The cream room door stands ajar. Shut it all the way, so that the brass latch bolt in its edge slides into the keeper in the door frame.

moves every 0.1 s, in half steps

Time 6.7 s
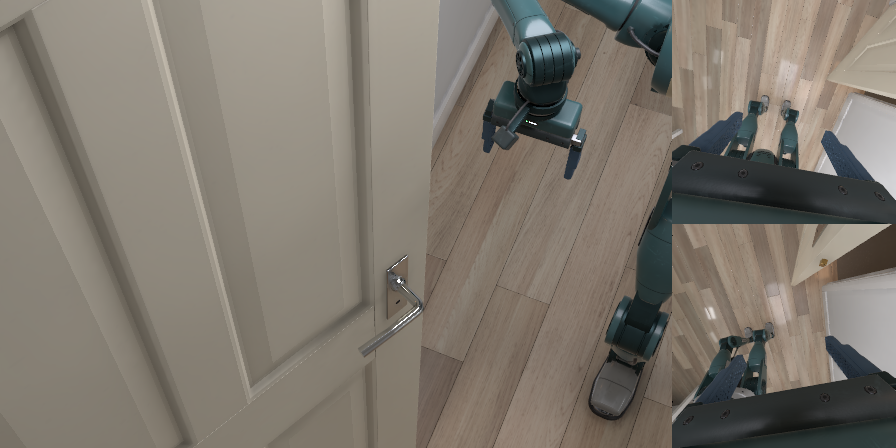C558 R552829479500600500409500542110e541793552 L625837432500600500409500542110e695790404

R500500500500500500460
R499500497499502502460
R496500494499506504460
R493500491496510505460
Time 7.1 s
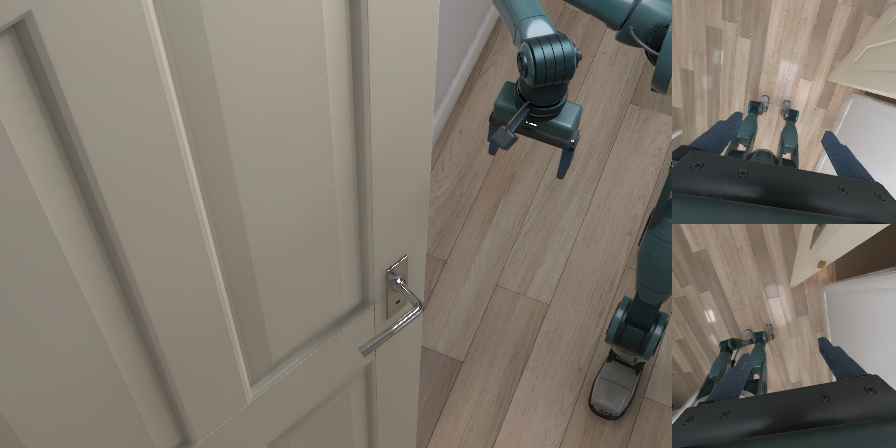C558 R551829478498600499410499544087e542792552 L625837432500600500409500542110e695790404

R490500487495514507460
R486500481492520510460
R482498475490524513460
R479498472488528514460
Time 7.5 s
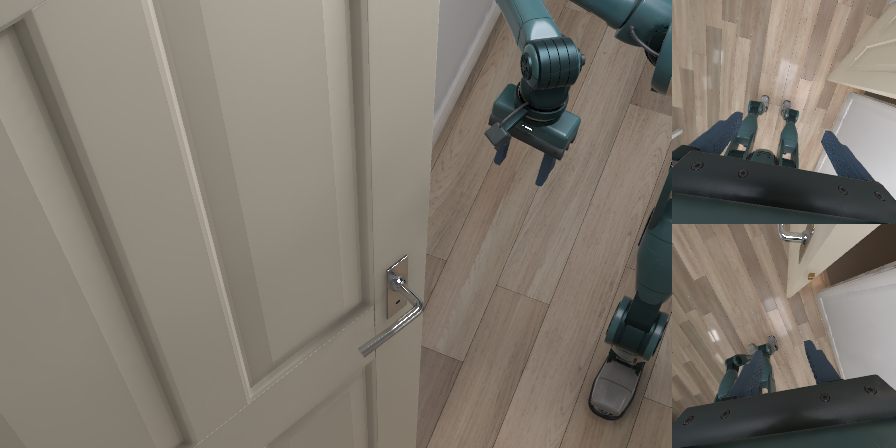C558 R548829474490599494418495558051e542789551 L625837432500600500409500542110e695790404

R475498471485530516460
R475500471483530515460
R475498471483530515462
R475498471483530515500
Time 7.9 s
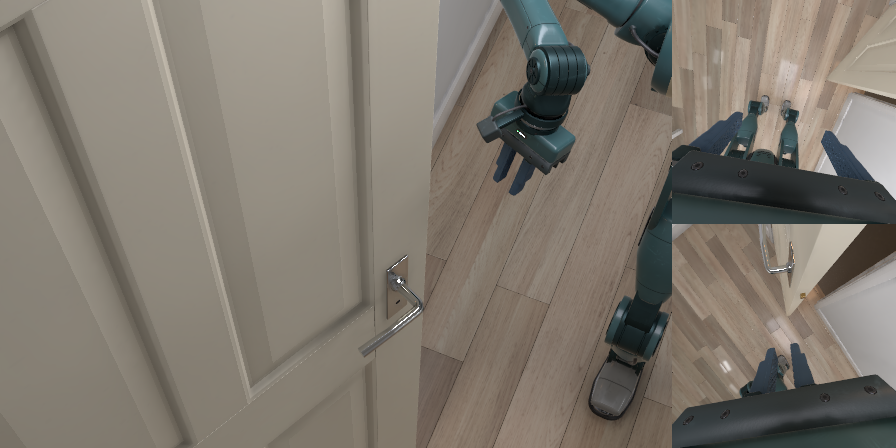C558 R543829468477596487434495575015e544785550 L625837432500600500409500542110e695790404

R474498473483530517500
R473498472481530516500
R473498472481528516500
R473498470481528516500
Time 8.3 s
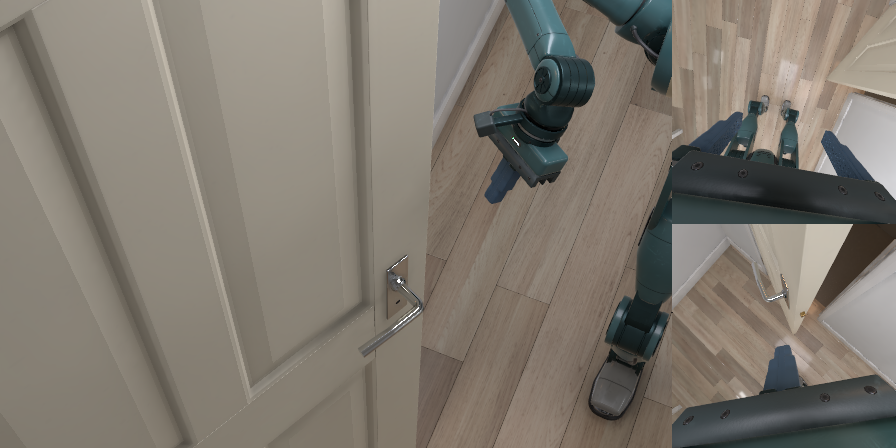C558 R537828462462591481452499588000e545780547 L625837432500600500409500542110e695790404

R471498471481528516500
R468498472480528518500
R465500473480526518500
R462500472481526520500
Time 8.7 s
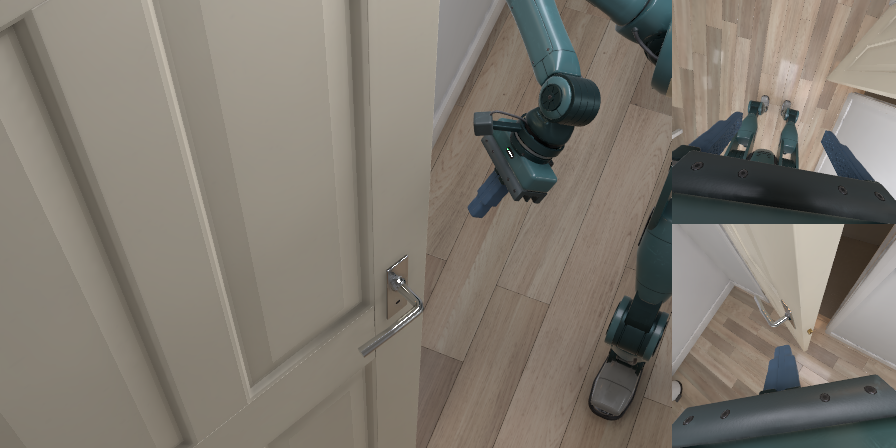C558 R530828456447582477470507595000e546775543 L625837432500600500409500542110e695790404

R455500471481526520500
R449500476481526520500
R444500480481526520500
R442502488482524519500
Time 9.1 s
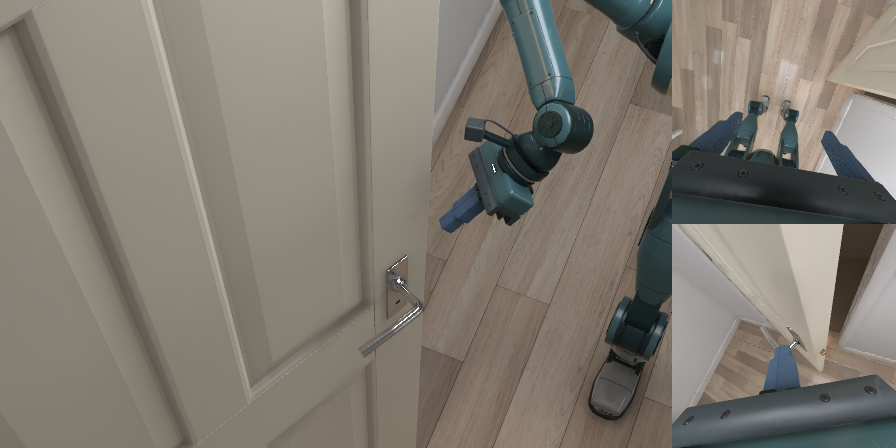C558 R519828451431569479487517598000e547771535 L625837432500600500409500542110e695790404

R444502495483524517500
R452502502484520513500
R460500508487516510500
R468500515489512506500
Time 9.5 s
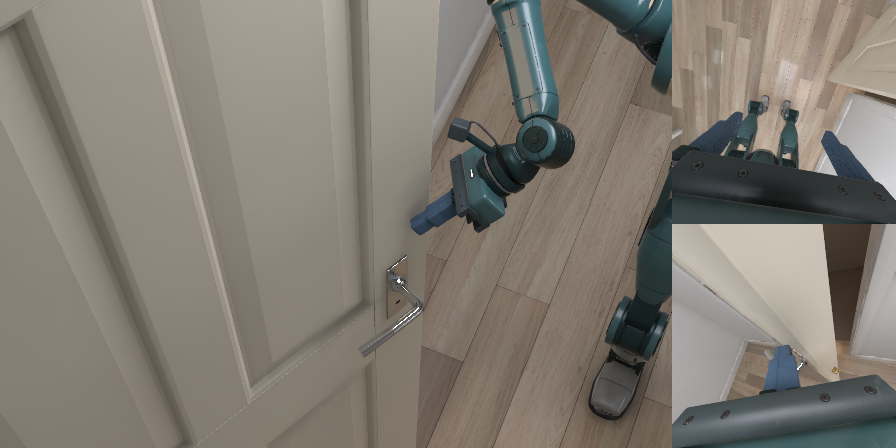C558 R510829451423561482498526596000e545772533 L625837432500600500409500542110e695790404

R474500522490512504500
R468500530490512504500
R466502536490514503500
R461502543488516504500
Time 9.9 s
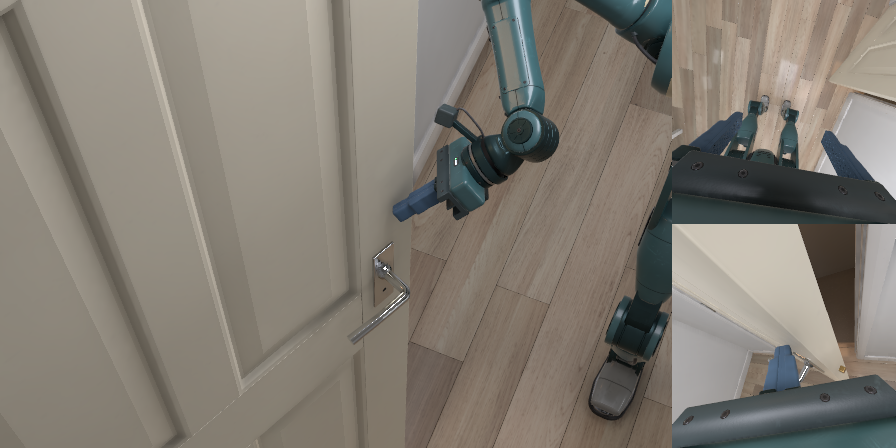C558 R503828458420558485507534594000e544776538 L625837432500600500409500542110e695790404

R455502547484518502500
R449502553481520503500e490554552
R443500557478524502500
R441502556476524501500
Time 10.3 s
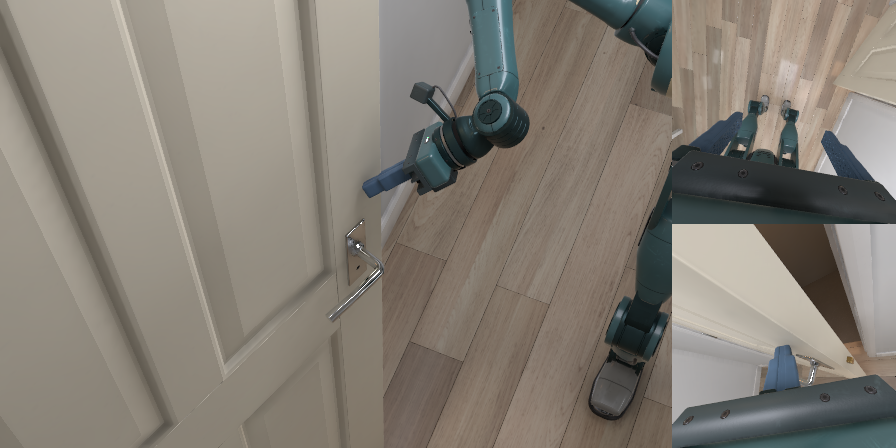C558 R492829469417554489520548586000e542786548 L625837432500600500409500542110e695790404

R440500554476524501500
R441502550477524499500
R442500543477522499500
R448500539477520499500
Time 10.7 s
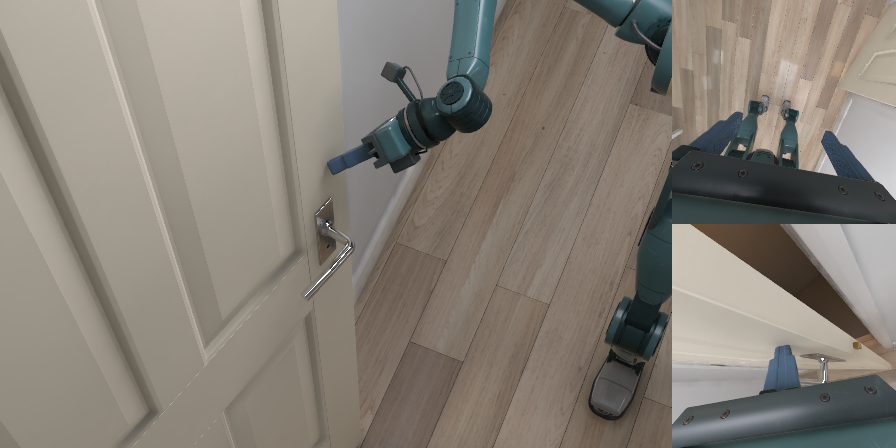C558 R479829480415553494533562571000e543791555 L625837432500600500409500542110e695790404

R451500536478518500500
R455500532480516501500
R459500527480514501500
R464500525483514500500
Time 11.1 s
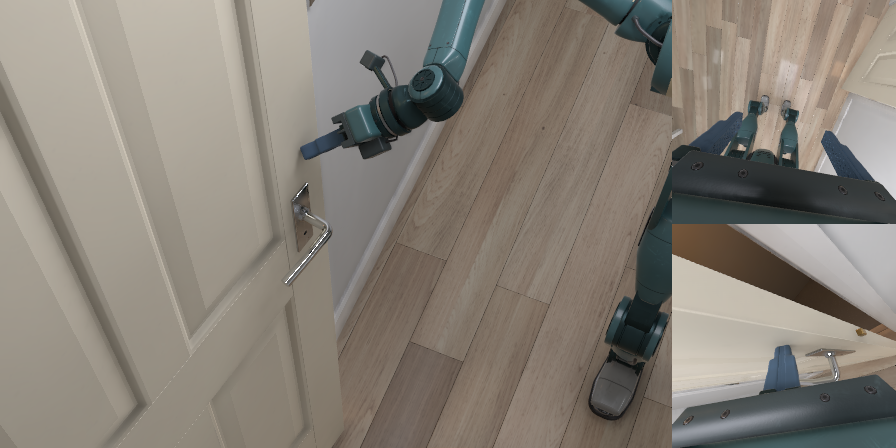C558 R470829486415552495541571557000e545791558 L625837432500600500409500542110e695790404

R470500520485512500500
R480502512487510501500
R495504502489508500540
R506506490487508499540
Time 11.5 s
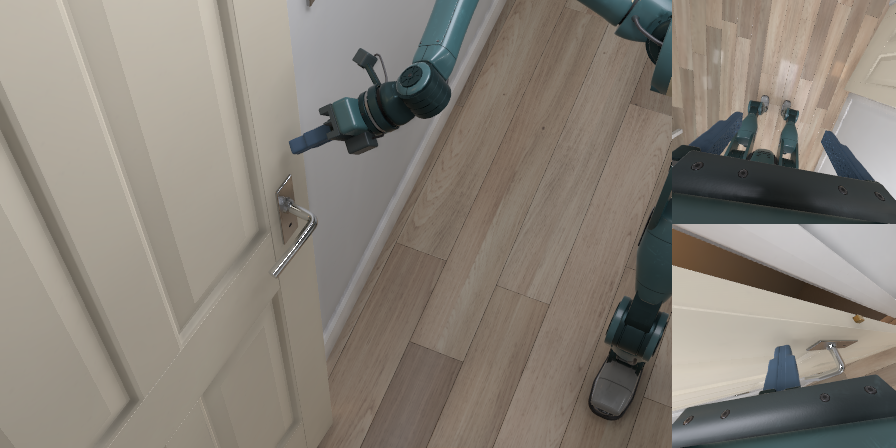C558 R467829488414552497544576547003e545792558 L625837432500600500409500542110e695790404

R514512480483510500540
R518524471478512502540
R521534463474516500540
R520544456470518501535
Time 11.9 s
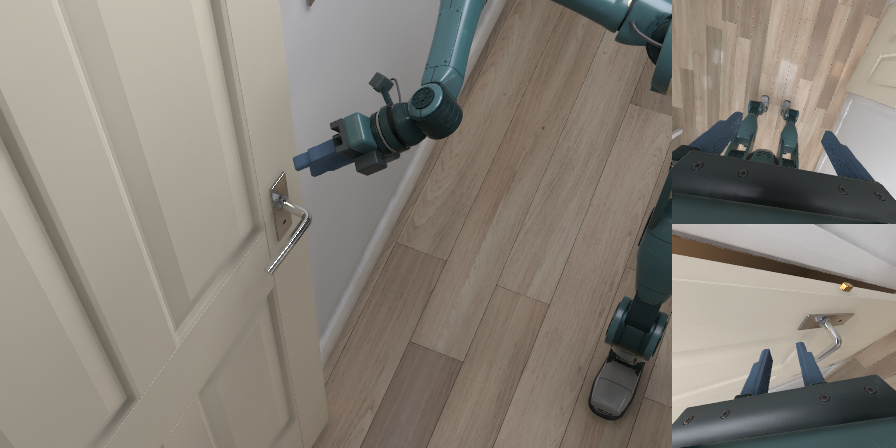C558 R471835482414551497548583529039e541800556 L625837432500600500409500542110e695790404

R516552450469518503500
R512558449467518502500
R507562449467518502500
R500562452467516502500
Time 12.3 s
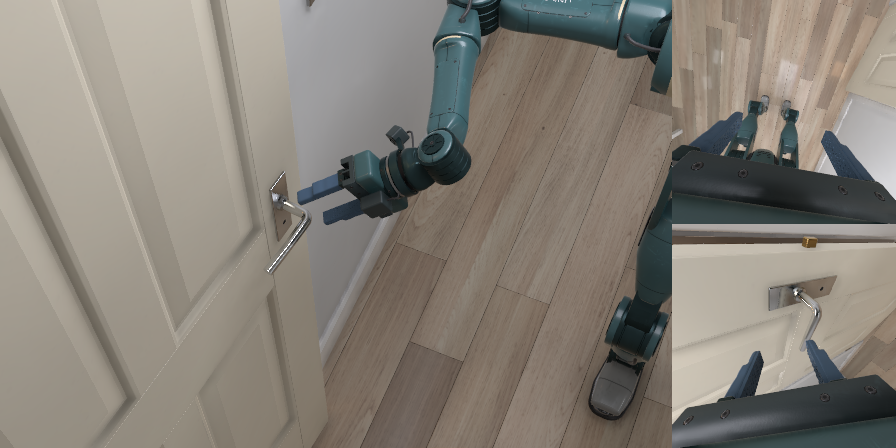C558 R473848471413549496549587502060e537820548 L625837432500600500409500542110e695790404

R494562455469514503500
R491556462471512502500e501552466
R491550468477510499500e498518473
R492536477483508500500e494494478
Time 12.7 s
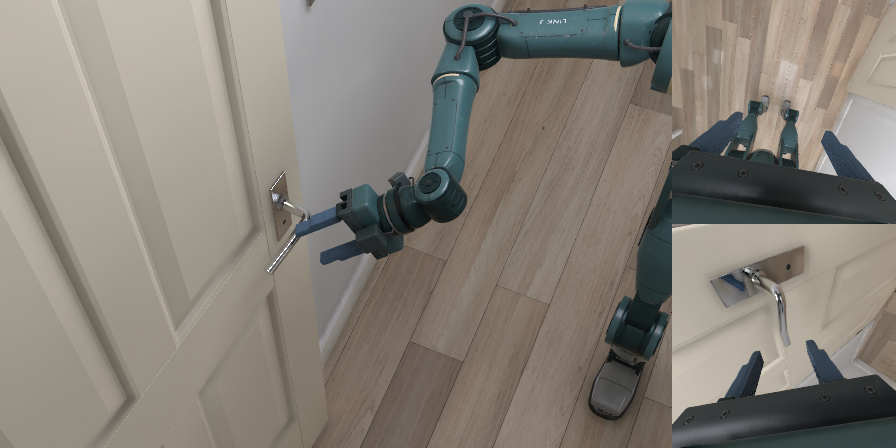C558 R471859464412548495548586481060e537832540 L625836432500600500409500542110e695790404

R493526484488504502500e494488487
R495514491493502501500e496490494
hold
hold
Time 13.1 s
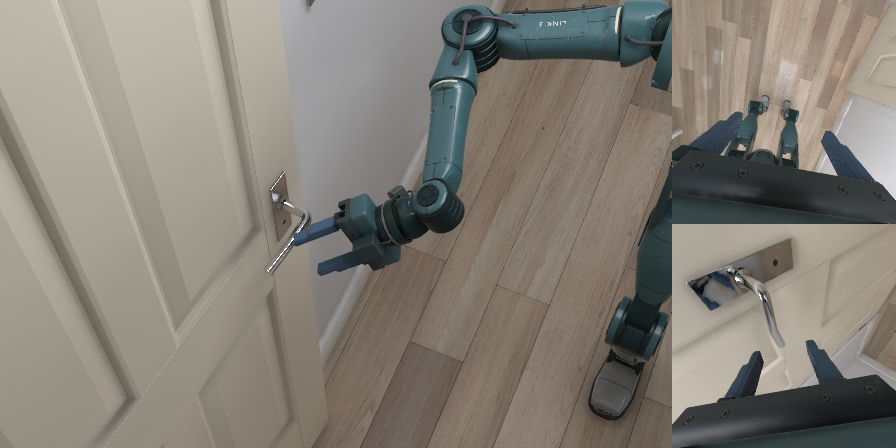C558 R470862463412547494547585476060e536830538 L625837432500600500409500542110e695790404

hold
R499500502
R492502503500502496500
R483504506500504494500
R468510509500508489500
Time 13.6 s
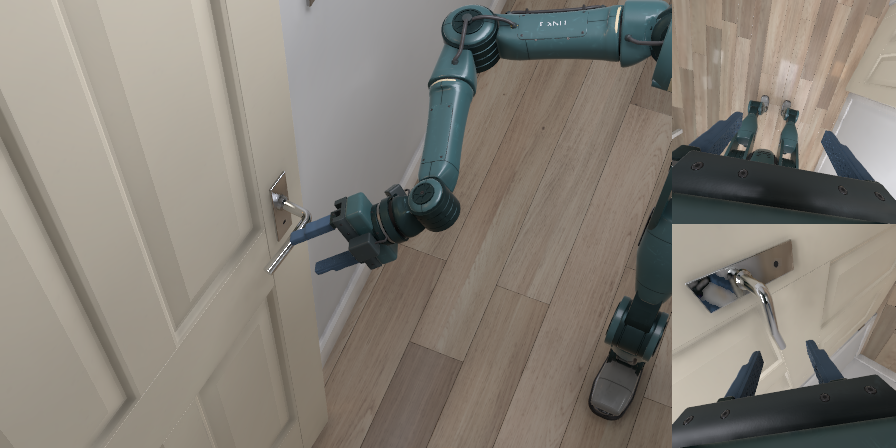C558 R468862463413549495548584475060e536830538 L625837432500600500409500542110e695790404

R457518511500510485500
R456522508500510485500
R459522505500506489478
R466520504500504494500
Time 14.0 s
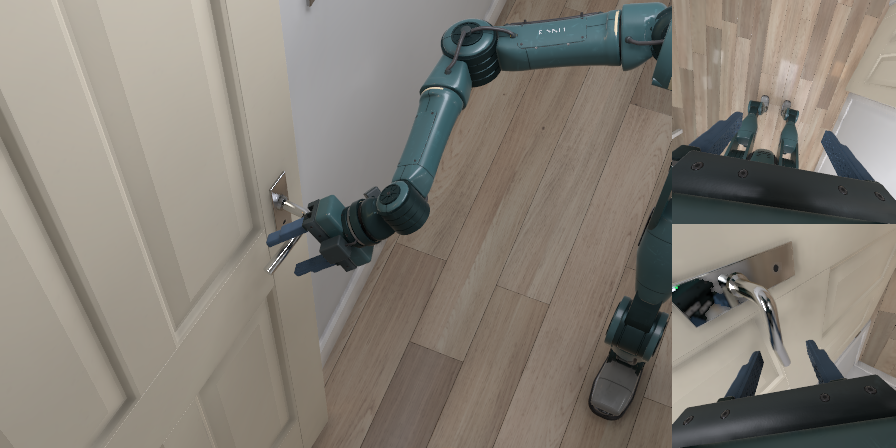C558 R459866465418557501555579472060e536833533 L625837432500600500409500542110e695790404

R473518504
R478514500
R481512499500500500500
R489508500
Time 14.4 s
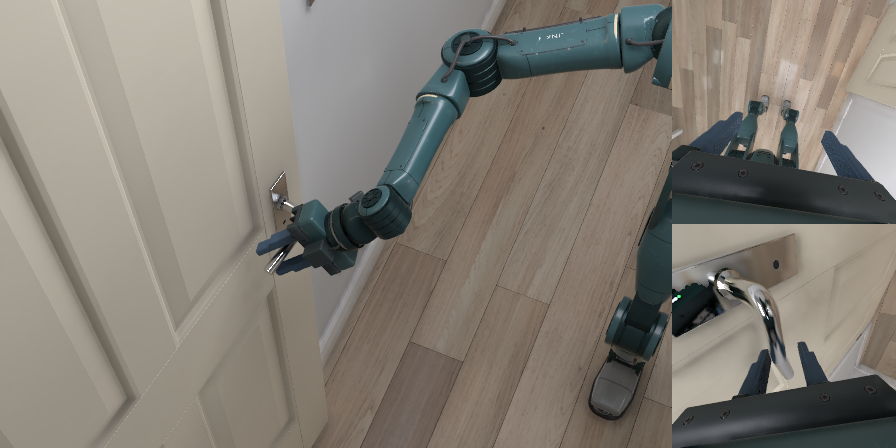C558 R454869466419558502555578471038e536835529 L625837432500600500409500542110e695790404

hold
hold
R500498500500500500462
hold
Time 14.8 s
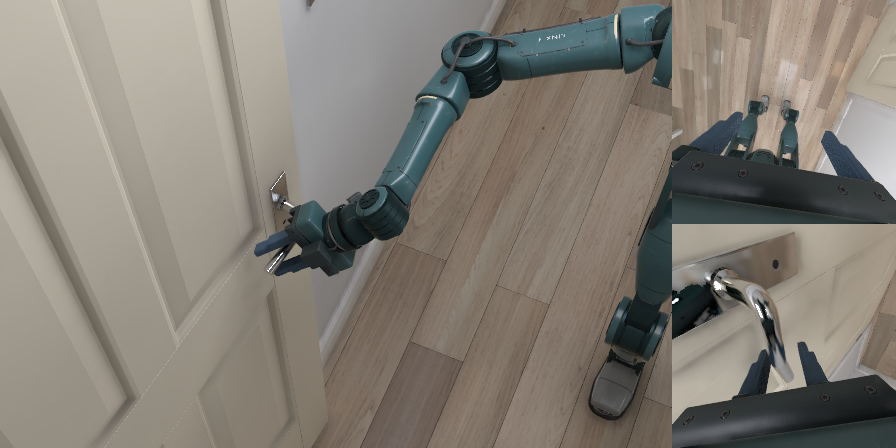C558 R454870466419558502556578471034e536835529 L625837432500600500409500542110e695790404

hold
hold
hold
hold
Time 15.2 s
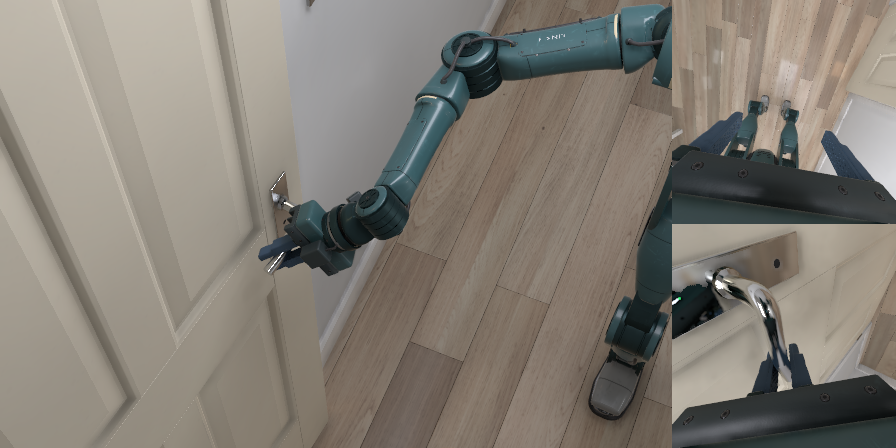C558 R454870466419558502555578471016e536835529 L625837432500600500409500542110e695790404

R500504500
R502510501508500497500
R502516501514500491500
R503528503524500484500
R503534508531498482500
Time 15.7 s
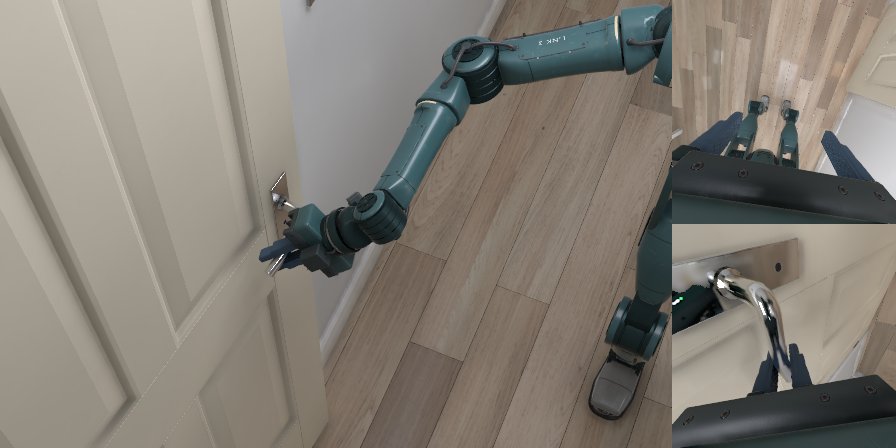C558 R454871466421561507559578477016e536836526 L626837432499600500409500542110e695790404

R501538513534498479500
R497540518534496479500
R489540528534494479500e500494468
R481540536534492479500e499492470
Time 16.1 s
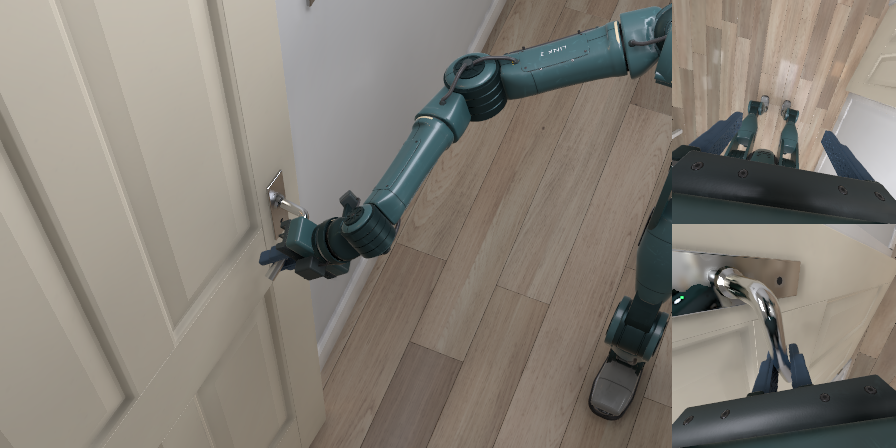C558 R453877470429568520568573495016e536836518 L626836432499600500409499542110e695790404

R471538545534492479500e500488468
R465538549534490479500e500490461
R465534549533492483500e505490461
R471532545528494483500e506492457
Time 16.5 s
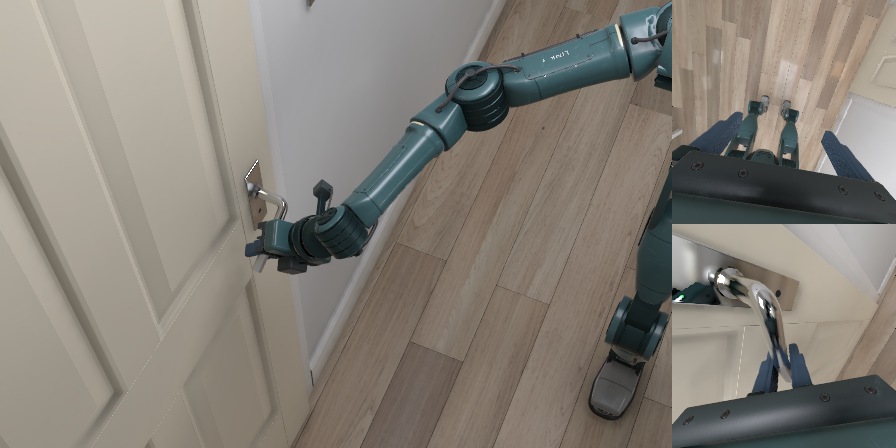C558 R447882478436570531576563514016e536833511 L626837432499600500409499542110e695790404

R480526535522494489500e503496465
R482520529516496491500e507498471
R484518524e507498477
R486516520506498496500e503498486
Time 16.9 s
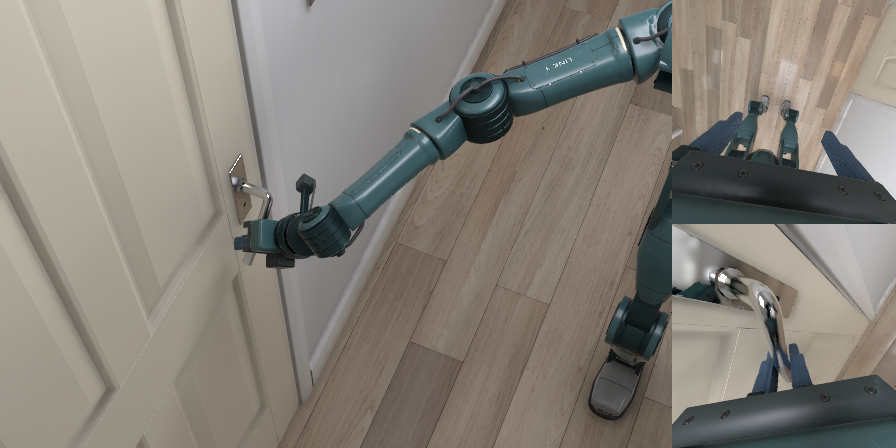C558 R443884482438570535578558522016e537832505 L626837432499600500409499542110e695790404

R491514516
R492514514
hold
hold
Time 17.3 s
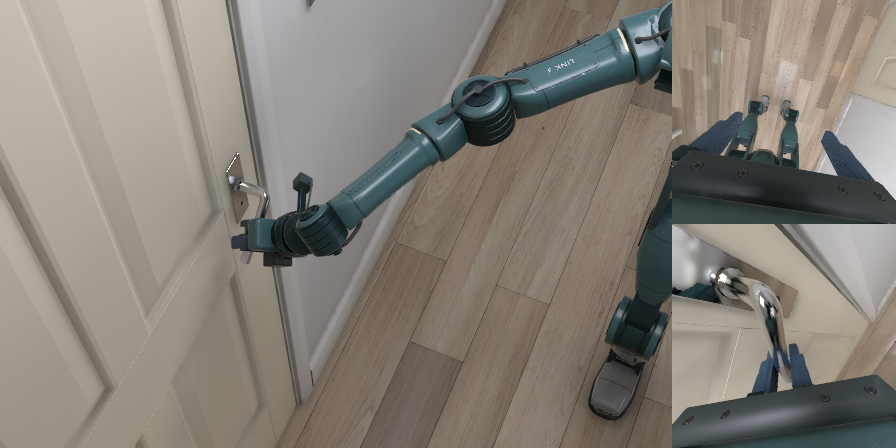C558 R442883483437570535578559523016e537832504 L626836432499600500409499542110e695790404

R494516515504498495500
hold
hold
R492510510496500499500
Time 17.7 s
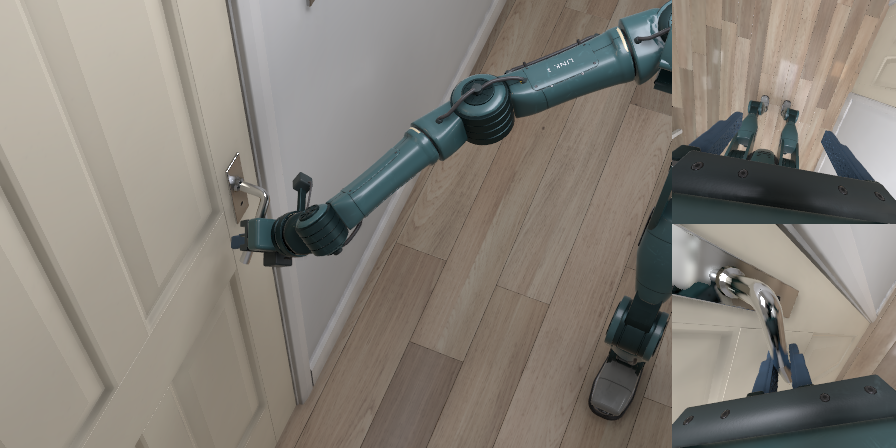C558 R442883483437570535578558523016e537832504 L626836432499600500409499542110e695790404

R490506504486500503500
R487500499480500507500
R486496497475500507500
R486492492473500509500
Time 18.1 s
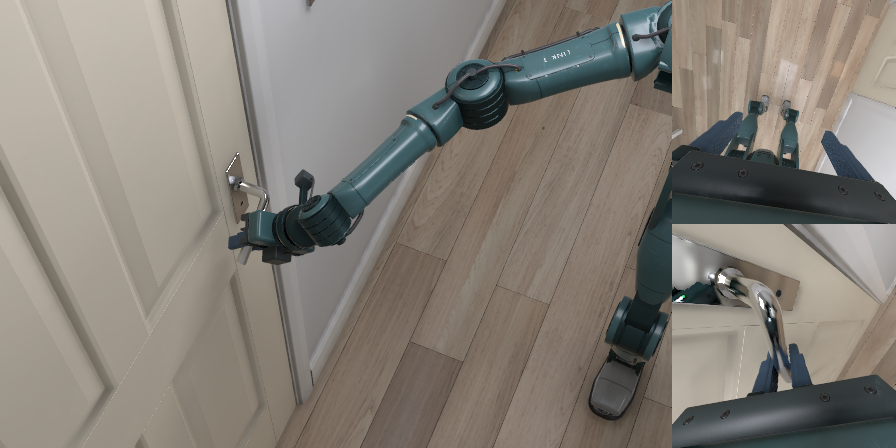C558 R441881480433570524574566513016e535831512 L626837432499600500409499542110e695790404

R486490492470498510500
R486488492470498512500
R485486494470498510500
R487484495470498510500
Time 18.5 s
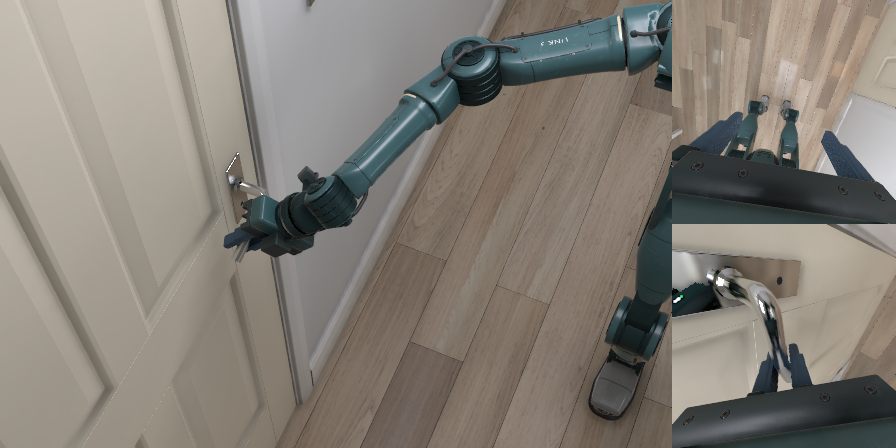C558 R439876477426567508567574497016e534829522 L626836432499600500409499542110e695790404

R487482495471498512500
R488482497474498511500
R489484500477498508500
R491490501485498505500
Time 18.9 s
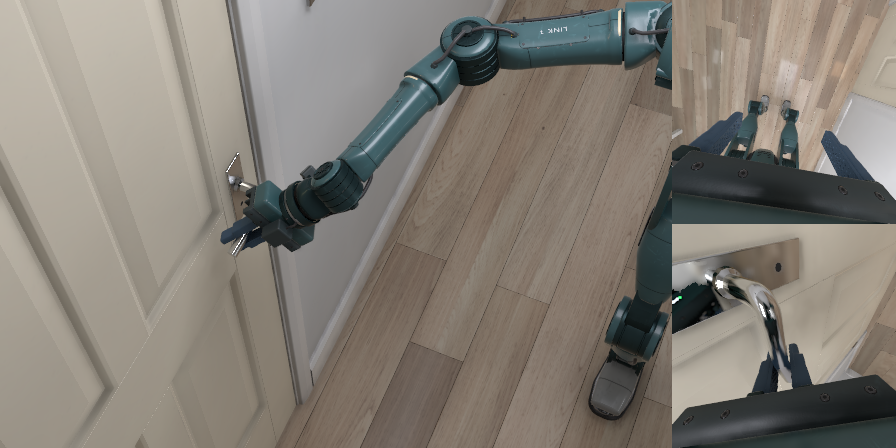C558 R438871475420560495560578481016e534827530 L626836432499600500409499542110e695790404

R492494503492500503500
R497498501497500501500
R503502499500502500500
R508502497
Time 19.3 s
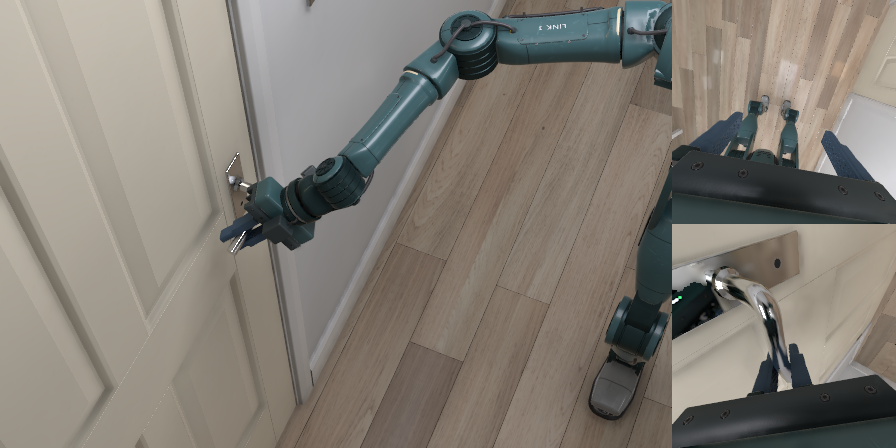C558 R438870475419558492558578478016e534827532 L625837432500600500409500542110e695790404

R513502494
R510502496501502498500
hold
hold
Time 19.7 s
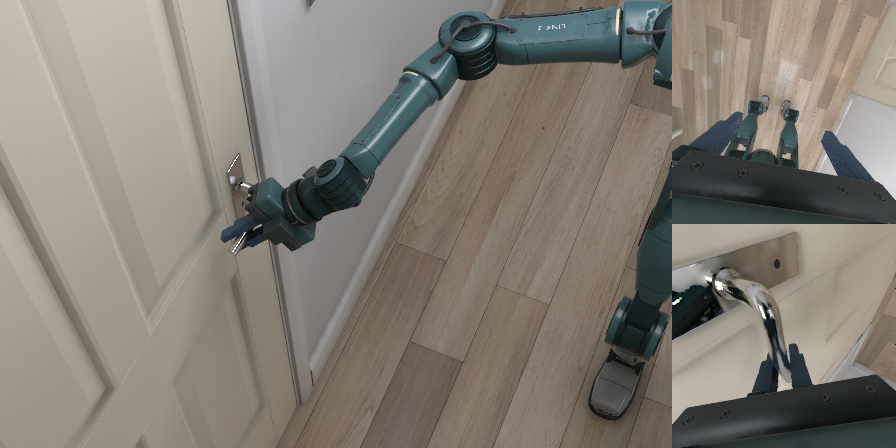C558 R439870475419558493558578477016e534827532 L625837432500600500409500542110e695790404

hold
R503500499500498500510
R497500501500498500519
R495500502500498500500
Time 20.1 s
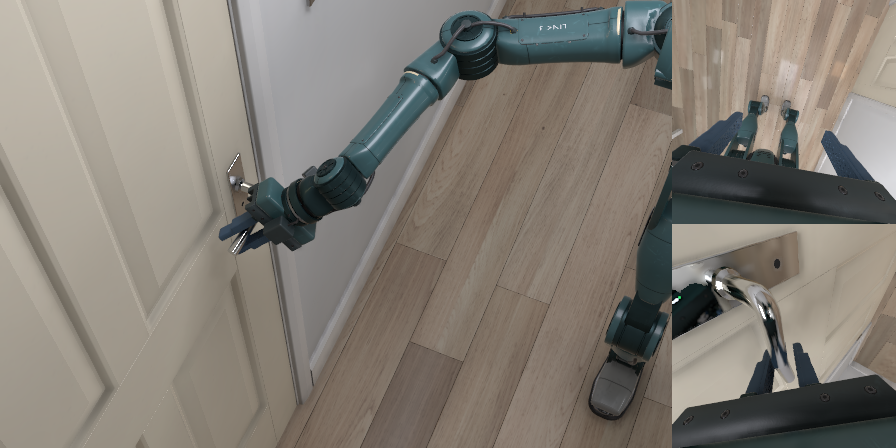C558 R438870475419558493558578478031e534827532 L626837432500600500409500542110e695790404

hold
hold
R502498501500500500531
R510492502
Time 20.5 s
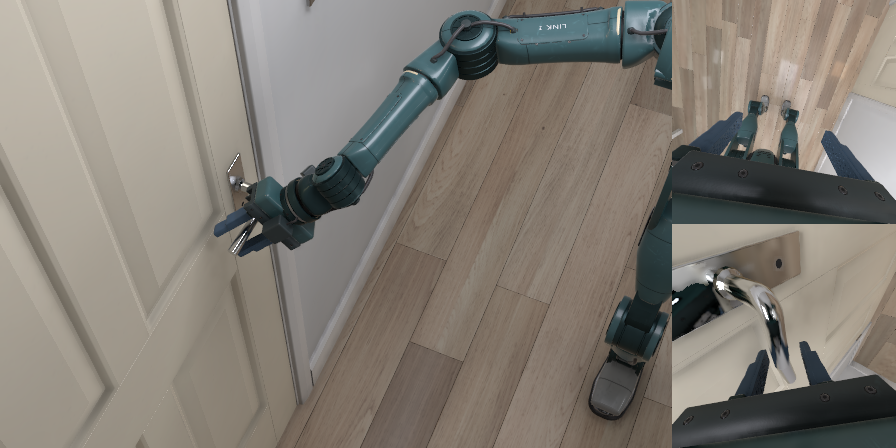C558 R438869475419558492558578478048e534827532 L625837432500600500409500542110e695790404

R522484504500500500534
R539472505
R551462507500500500540
R562454507500500500540
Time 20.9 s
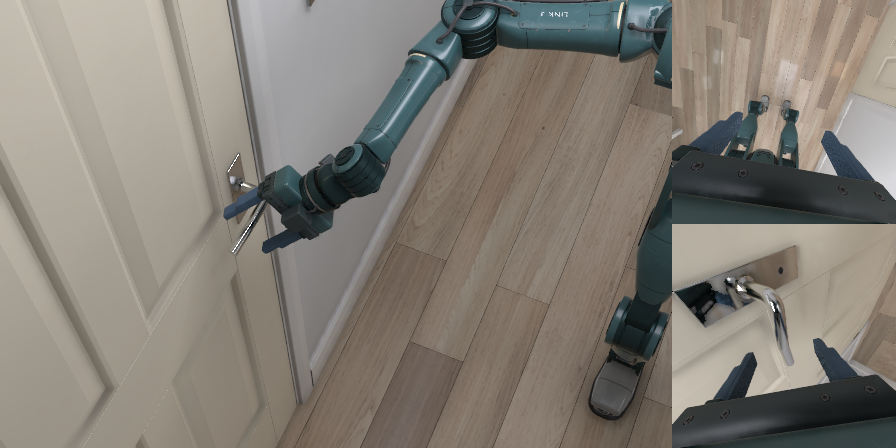C558 R447863476419558492558578478084e535823539 L625837432500600500409500542110e695790404

R568452508
R566454507
R555460507
R539470505
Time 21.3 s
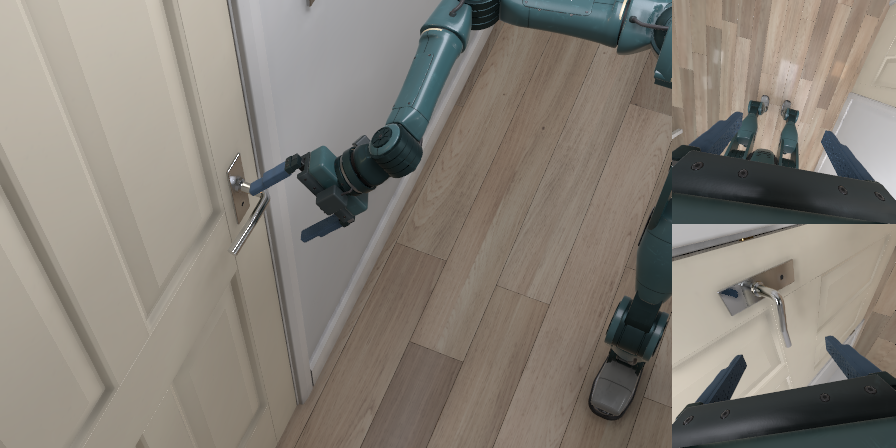C558 R460854477419558492558578478110e537816548 L626837432500600500409500542110e695790404

R526480504
R514490501
hold
hold
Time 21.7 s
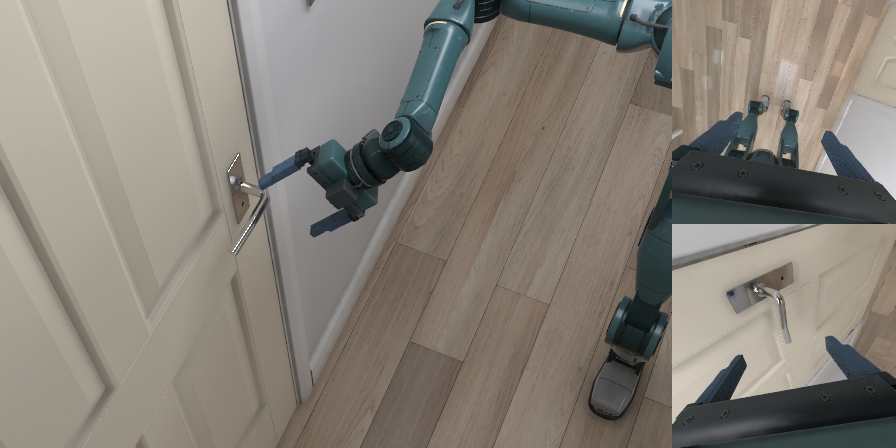C558 R463852478419558492558578478110e537815550 L625837432500600500409500542110e695790404

hold
hold
hold
hold
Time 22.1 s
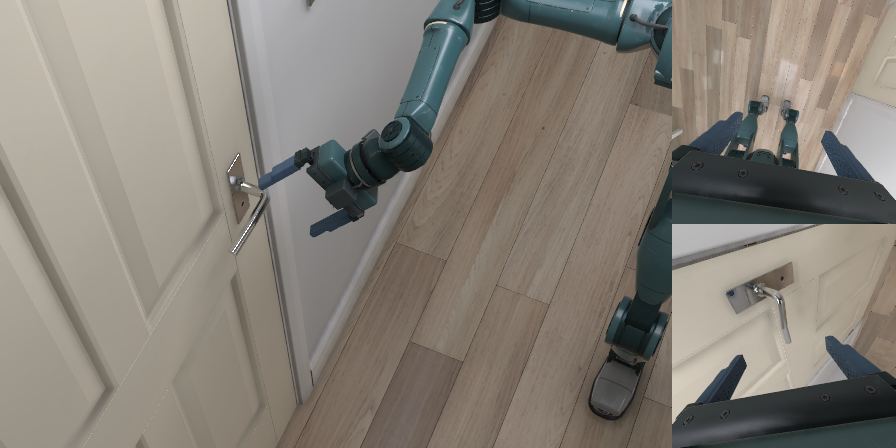C558 R463852478419558492558578478110e537815550 L625837432500600500409500542110e695790404

hold
hold
hold
hold
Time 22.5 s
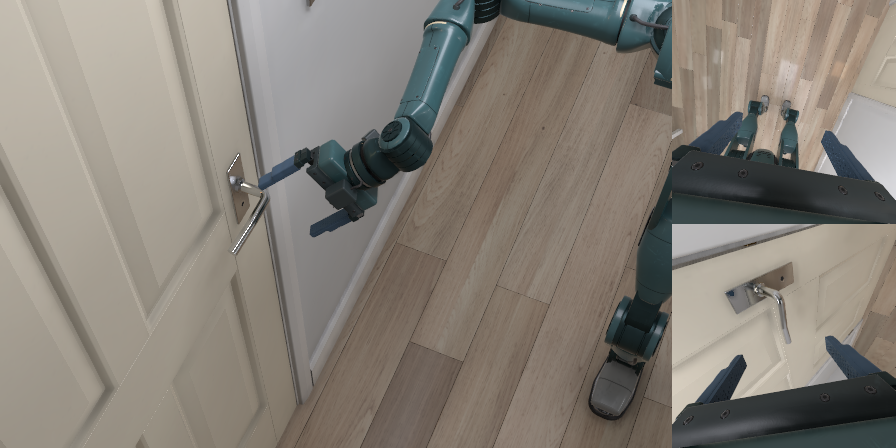C558 R463852478419558492558578478110e537815550 L625837432500600500409500542110e695790404

done
